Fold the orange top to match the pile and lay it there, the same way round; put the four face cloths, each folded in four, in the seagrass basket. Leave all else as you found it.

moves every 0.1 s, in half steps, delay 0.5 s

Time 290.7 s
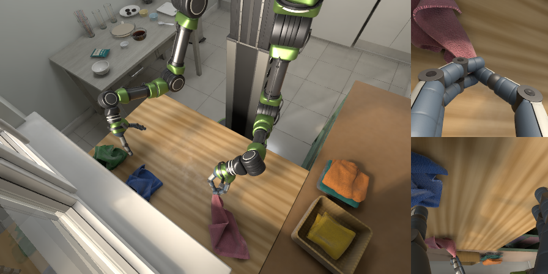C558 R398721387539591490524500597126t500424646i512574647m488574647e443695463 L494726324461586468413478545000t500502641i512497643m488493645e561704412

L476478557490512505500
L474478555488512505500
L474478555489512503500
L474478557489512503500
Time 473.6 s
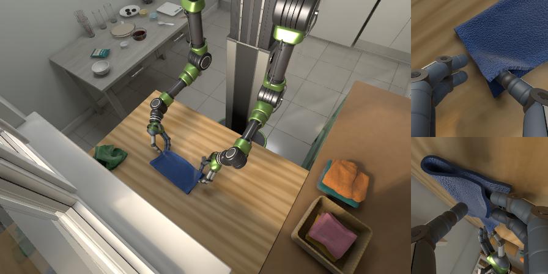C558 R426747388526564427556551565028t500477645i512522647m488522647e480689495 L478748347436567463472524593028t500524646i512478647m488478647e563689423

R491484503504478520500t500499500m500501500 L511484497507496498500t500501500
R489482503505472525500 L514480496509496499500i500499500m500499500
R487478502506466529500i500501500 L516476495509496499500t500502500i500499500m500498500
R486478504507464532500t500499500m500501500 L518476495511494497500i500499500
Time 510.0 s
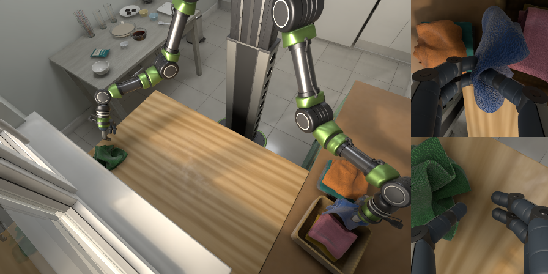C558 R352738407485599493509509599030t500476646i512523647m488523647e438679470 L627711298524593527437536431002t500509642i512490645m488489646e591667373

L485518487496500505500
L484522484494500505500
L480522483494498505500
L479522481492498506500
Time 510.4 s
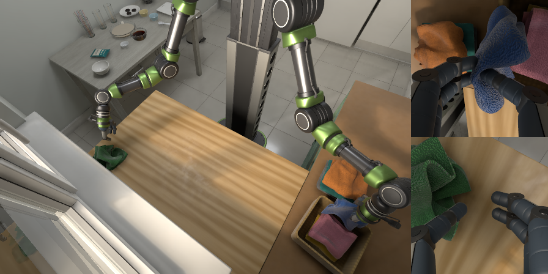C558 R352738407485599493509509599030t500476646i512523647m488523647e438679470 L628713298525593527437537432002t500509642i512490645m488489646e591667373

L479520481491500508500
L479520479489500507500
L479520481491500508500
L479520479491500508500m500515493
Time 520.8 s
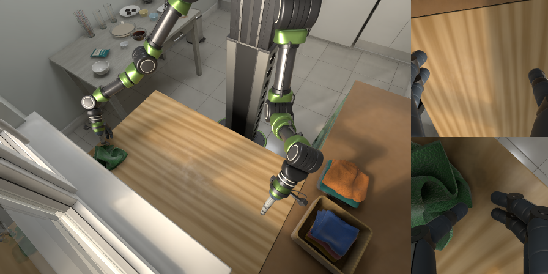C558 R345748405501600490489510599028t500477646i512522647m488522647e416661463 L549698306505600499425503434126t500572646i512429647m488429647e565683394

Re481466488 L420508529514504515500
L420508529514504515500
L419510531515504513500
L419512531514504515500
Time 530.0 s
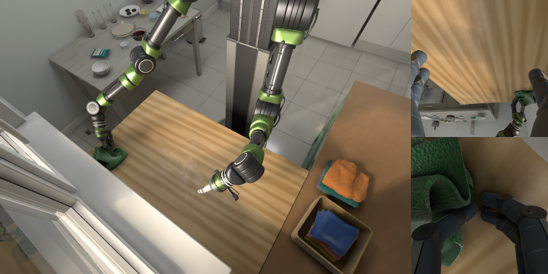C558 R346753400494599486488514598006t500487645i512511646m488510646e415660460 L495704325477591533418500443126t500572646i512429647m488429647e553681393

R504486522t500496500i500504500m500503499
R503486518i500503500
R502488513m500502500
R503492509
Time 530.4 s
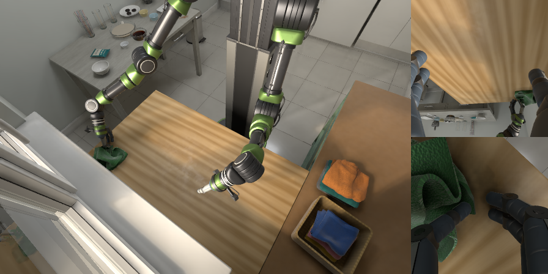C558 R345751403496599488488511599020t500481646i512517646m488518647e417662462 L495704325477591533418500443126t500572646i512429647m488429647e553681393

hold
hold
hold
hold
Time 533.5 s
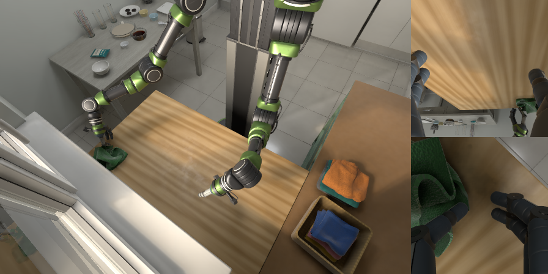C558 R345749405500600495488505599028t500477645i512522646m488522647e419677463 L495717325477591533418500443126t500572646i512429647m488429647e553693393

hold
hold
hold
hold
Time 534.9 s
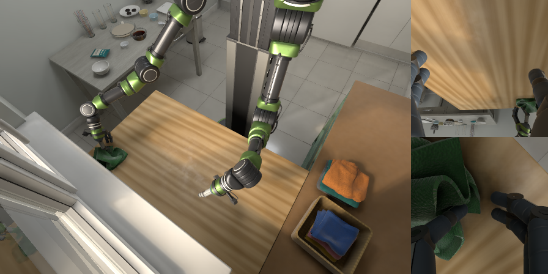C558 R345750400501600498488502599028t500477645i512522646m488522647e416673459 L495717325477591533418500443126t500572646i512429647m488429647e553693393

hold
R502498501
R502502501
R502504501
R502506501
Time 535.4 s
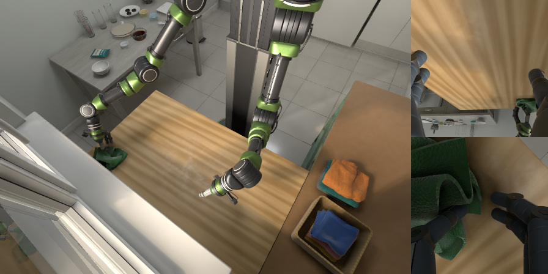C558 R345751398501600498488502599028t500477645i512522646m488522647e416672458 L495717325477591533418500443126t500572646i512429647m488429647e553693393

R502506501
R503506503
R503506503
R503506503
R504506501
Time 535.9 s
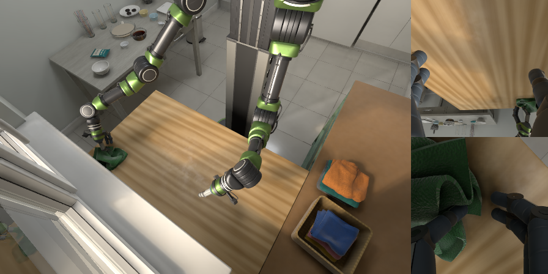C558 R345751398501600498488502599028t500477645i512522646m488522647e416672458 L495717325477591533418500443126t500572646i512429647m488429647e553693393

R504506501
hold
R503504503500502500500
R504504501t500501500i500499500m500498500
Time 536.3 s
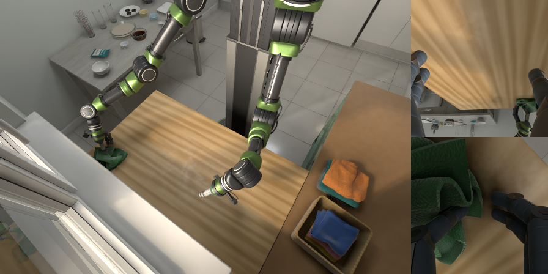C558 R345753398501600498488502599028t500477645i512522646m488522647e415671458 L495717325477591533418500443126t500572646i512429647m488429647e553693393

Rt500506498i500495498m500494498
R503504497t500512496i500490497m500490497
R503502497t500518493i500486495m500485495
R503500497t500513495i500489497m500489497
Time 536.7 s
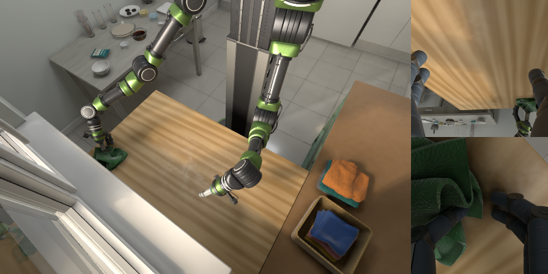C558 R345753398500600497488503599027t500477645i512522646m488522647e415670457 L495717325476591533418500443126t500572646i512429647m488429647e553693393

R505500497t500513495i500489497m500488496
R503500497t500509497i500491498m500491498
R504500495m500492498
R504500495t500509497i500491497m500492497
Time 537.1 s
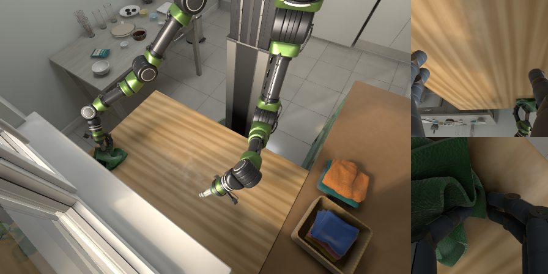C558 R345754398501600497489503599014t500485643i512516644m488515645e415670457 L495717325476591533418500443126t500572646i512429647m488429647e553693393

R504502495t500510496i500490496m500491496
R506502495
R506504495t500510496i500489496
R506504495
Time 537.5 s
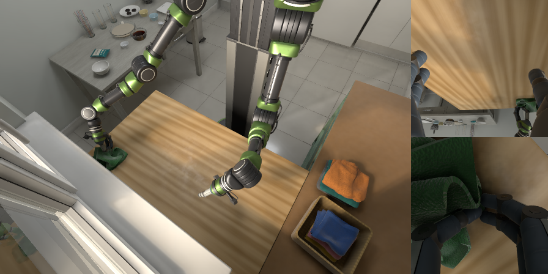C558 R345754397501600497489503599000t500494640i512508643m488507643e414670457 L495717325477591533418500443126t500572646i512429647m488429647e553693393

R506502495m500490496
R506504495
Rt500510495
Ri500488496
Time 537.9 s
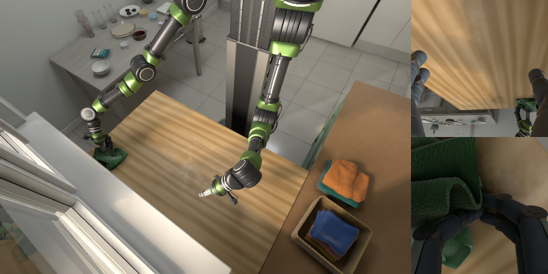C558 R345754396500600497489503599000t500495640i512508643m488506643e414668456 L495717325476591533418500443126t500572646i512429647m488429647e553693393

R504502499
Rm500490496
hold
Rt500511495i500488495
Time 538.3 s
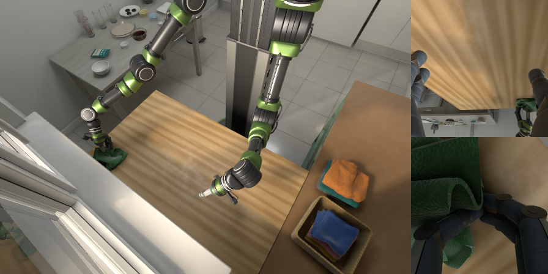C558 R345754395500600497489503599000t500496640i512508644m488506644e413667455 L495716325476591533418500443126t500572646i512429647m488429647e553693393

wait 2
R506500506m500489495
R507498511i500487495
R508494515
R507490519t500512494
R508486521499500502500
R508482521497500503500i500487494
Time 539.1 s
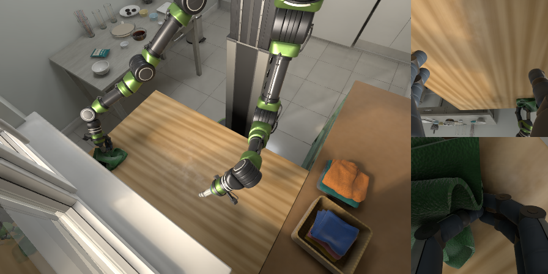C558 R345754395500600497489503599000t500496641i512508644m488506644e413667454 L495716325476591533418500443126t500572646i512429647m488429647e553693393

R510482520496500505500
R509482518494500505500t500512494
R510482516494500506500
R512482514494500506500
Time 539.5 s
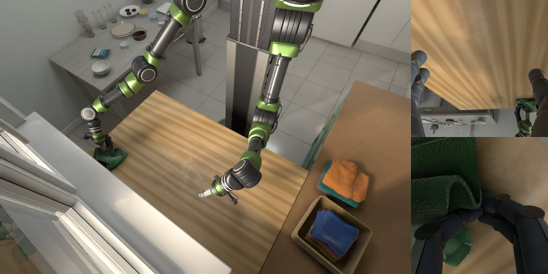C558 R346753396501600497489503599000t500496641i512507645m488504643e415671456 L495717325477591533418500443126t500572646i512429647m488429647e553693393

R515482513494498506500m500491496
R515482511494500506500
R516482509494500506500
R518484508494500506500t500512494
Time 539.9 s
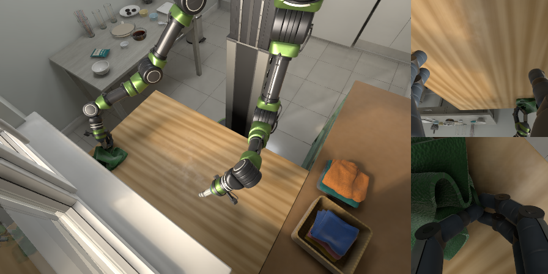C558 R347751399498600496489504599000t500496641i512507645m488503643e420677460 L495717325477591533418500443126t500572646i512429647m488429647e553693393

R515486507
R511488504496500505500
Ri500486494
hold
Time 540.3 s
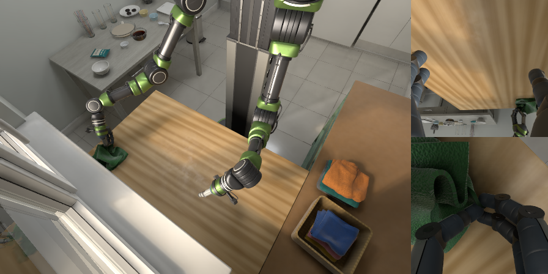C558 R349748401495600492488507599000t500496641i512507645m488502643e425682464 L495717325477591533418500443126t500572646i512429647m488429647e553693393

hold
Rt500513493m500491496
hold
hold
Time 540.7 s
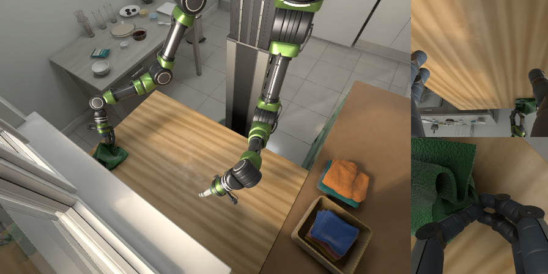C558 R351746402492599489488510599000t500496641i512507645m488502643e430686467 L495717325477591533418500443126t500572646i512429647m488429647e553693393

hold
R503496503
R501488503e496490499 L502488501e499490497
R501470503e496472499 L502472501e499474497
R502452501e496454499 L502452501e499456496
R502440501e496444499 L503442503e499446496
R504442501e497442497 L503442503e499444497
R504452501e496446499 L503452503e499448497
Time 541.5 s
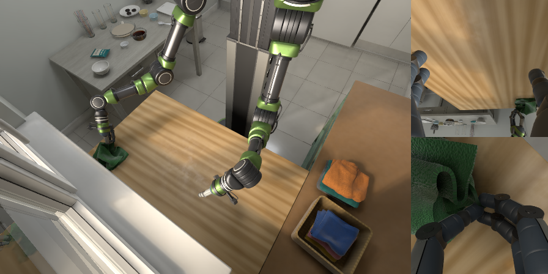C558 R351745402491599489488510599000t500496641i512507645m488502644e431686467 L495717325477591533418500443126t500572646i512429647m488429647e553693393

R502470501e496462499 L502470501
hold
hold
hold
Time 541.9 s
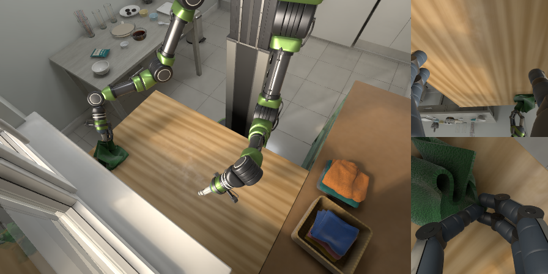C558 R351738402491599489488510599000t500496641i512507645m488502644e431681467 L495709325476591533418500443126t500572646i512429647m488429647e553688393

hold
hold
hold
R510496501498496499500
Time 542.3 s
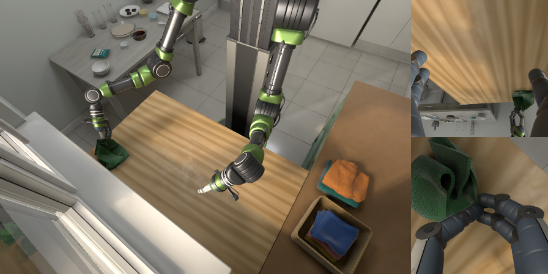C558 R351733402491599489488510599000t500496641i512507645m488502644e431674467 L495704325477591533418500443126t500572646i512429647m488429647e553681393

R516494501497494501500
R525492500495490503500
R532490498495490503500
R539486497493486502500
R543486497492484504500
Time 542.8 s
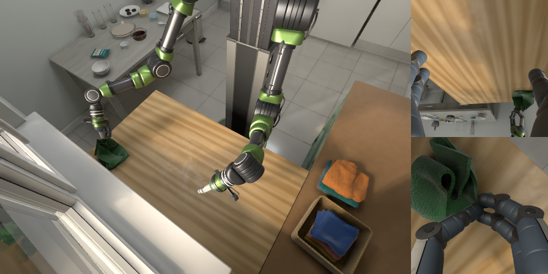C558 R351733402491599489488510599000t500496641i512507645m488502644e431674467 L495704325477591533418500443126t500572646i512429647m488429647e553681393

R549484497491482503500
R554484494490480505500
R559482493488478505500
R561482494488478505500
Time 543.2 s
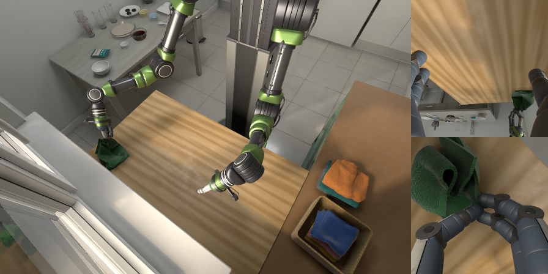C558 R355732402490598486483513598000t500496641i512507645m488502644e433676468 L495704325477591533418500443126t500572646i512429647m488429647e553681393

R560480496488478505500
R558480495490478505500
R558480495490478505500
R560480496490478505500
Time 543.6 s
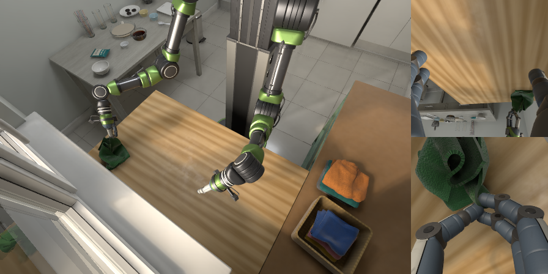C558 R363730401490597480472517595000t500496641i512507645m488502644e439679471 L495704325477591533418500443126t500572646i512429647m488429647e553681393

R560480496489478507500
R560480496491478510500
R560480496490480512500
R560478496490480512500
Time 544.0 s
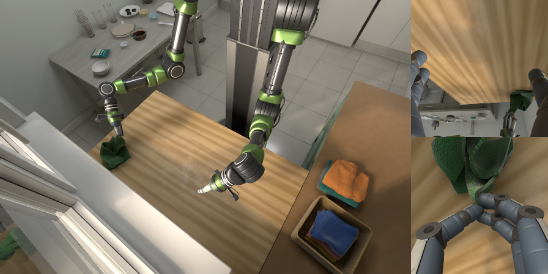C558 R373727399490595472460522589000t500496641i512507645m488502644e445682474 L495704325477591533418500443126t500572646i512429647m488429647e553681393

R560480496490480512500
R558478497492480512500
R558480497492480512500
R559478498490480512500
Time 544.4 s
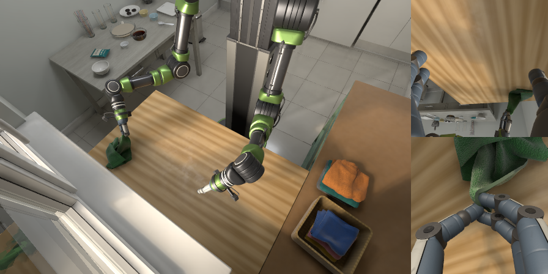C558 R382724398489593466448524582000t500496641i512507645m488502644e452685477 L495704325477591533418500443126t500572646i512429647m488429647e553681393

R560478496490480512500
R559478498489480513500
R559478498490480512500
R558476497490480512500
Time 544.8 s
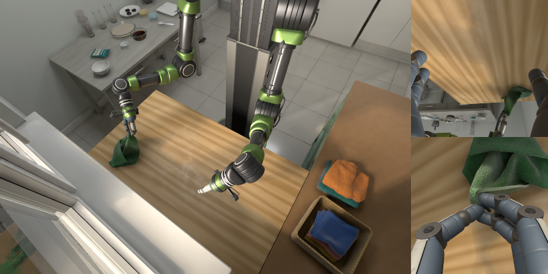C558 R392720397487590460437524574000t500497641i512507645m488502644e459687480 L495704325476591533418500443126t500572646i512429647m488429647e553681393

R558476495490480512500
R558474495490480512500
R561474494489480513500
R561472494491480514500
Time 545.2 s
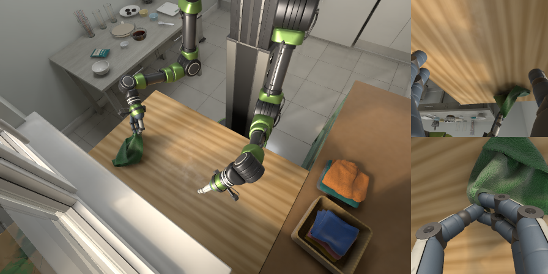C558 R402717396485587453428523565000t500497641i512507645m488502644e465688483 L495704325476591533418500443126t500572646i512429647m488429647e553681393

R561470494491482516500
R563470494491484516500
R565468493490484518500
R568466492490486518500
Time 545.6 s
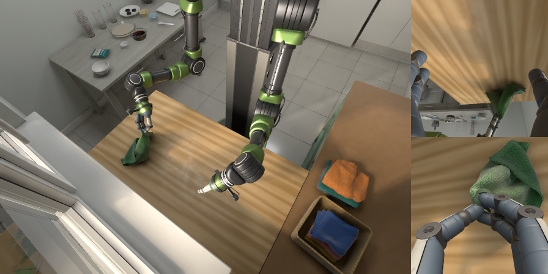C558 R411713395485583447419521555000t500497641i512507645m488502644e471689487 L495704325476591533418500443126t500572646i512429647m488429647e553681393

R568464490490486518500
R570462491488486517500
R568460492488484517500
R563458493488484517500
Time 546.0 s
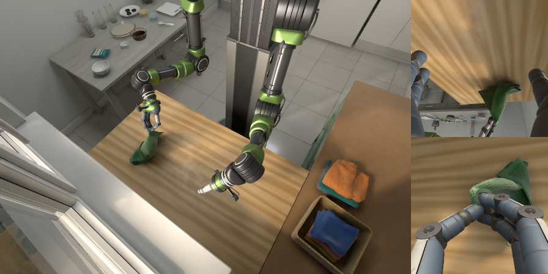C558 R421708394483579441412515546000t500497641i512507645m488502644e476689491 L495704325476591533418500443126t500572646i512429647m488429647e553681393

R559456493490486518500
R553454491490486518500
R547452492490486518500
R540450492488488517500
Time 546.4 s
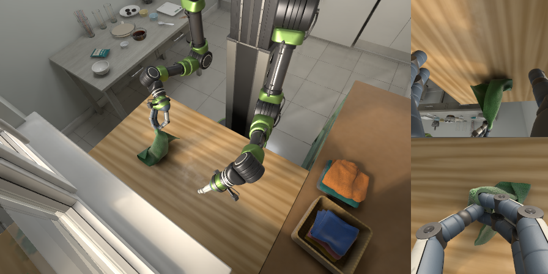C558 R432702391480574435408508538000t500497641i512507645m488502644e480689496 L495704325476591533418500443126t500572646i512429647m488429647e553681393

R530450491489490515500
R524450489489492513500
R518452489490492512500
R514456490493494510500
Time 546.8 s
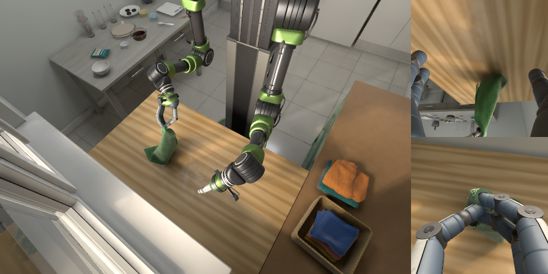C558 R442695390478567430405500530000t500497641i512507645m488502644e483688501 L495704325476591533418500443126t500572646i512429647m488429647e553681393

R511462493493494508500
R508468494494496506500
hold
R502488501
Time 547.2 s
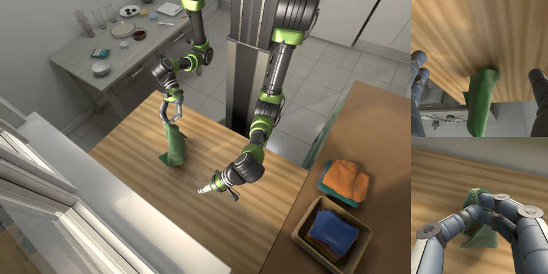C558 R447687388477561425403493524000t500497641i512507645m488502644e482688502 L495704325476591533418500443126t500572646i512429647m488429647e553681393

hold
hold
hold
hold
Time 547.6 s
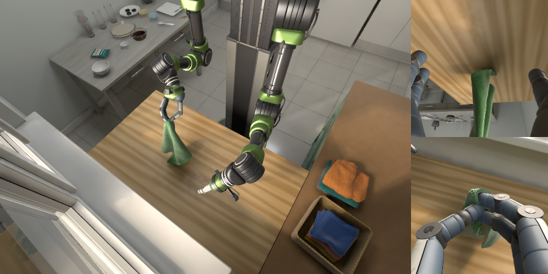C558 R449680386476557422403489522000t500497641i512507645m488502644e481689500 L495704325476591533418500443126t500572646i512429647m488429647e553681393

hold
R499500502
R499502502
hold
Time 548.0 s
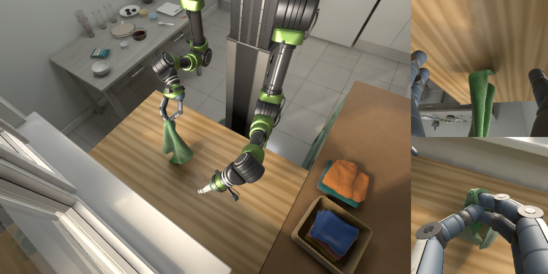C558 R449680386476557421403489522000t500497641i512507645m488502644e481689500 L495704325476591533418500443126t500572646i512429647m488429647e553681393

hold
hold
hold
hold
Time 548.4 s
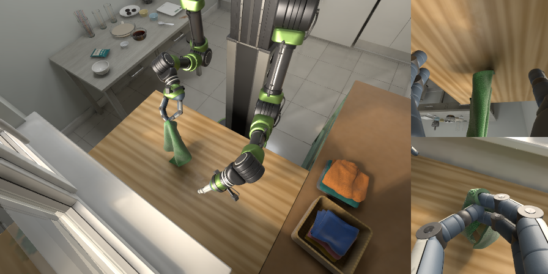C558 R449680386476557421403489522000t500497641i512507645m488502644e481689500 L495704325476591533418500443126t500572646i512429647m488429647e553681393

hold
hold
hold
hold
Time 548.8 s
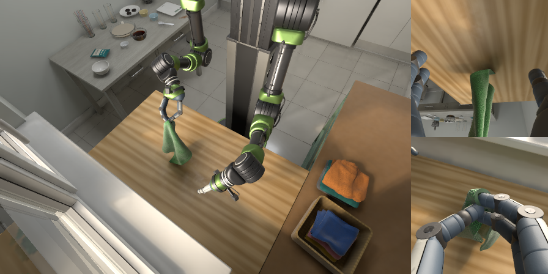C558 R449680386476557421403489522000t500497641i512507645m488502644e481689500 L495704325476591533418500443126t500572646i512429647m488429647e553681393

hold
hold
hold
hold
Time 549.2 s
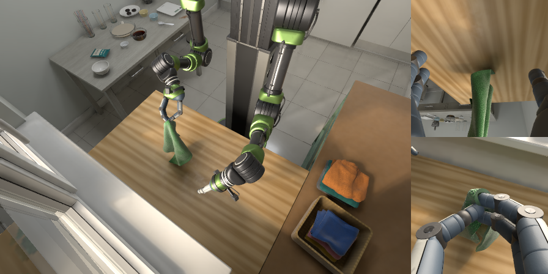C558 R449680386476557421403489522000t500497641i512507645m488502644e481689500 L495704325476591533418500443126t500572646i512429647m488429647e553681393

hold
hold
hold
hold
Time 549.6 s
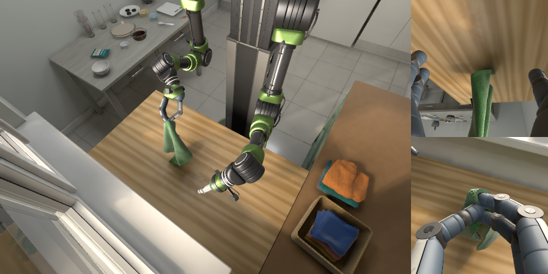C558 R449680386476557421403489522000t500497641i512507645m488502644e481689500 L495704325476591533418500443126t500572646i512429647m488429647e553681393

hold
hold
hold
hold
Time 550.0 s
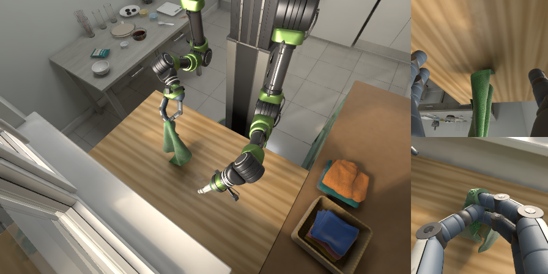C558 R449680386476557421403489522000t500497641i512507645m488502644e481689500 L495704325476591533418500443126t500572646i512429647m488429647e553681393

hold
hold
hold
hold
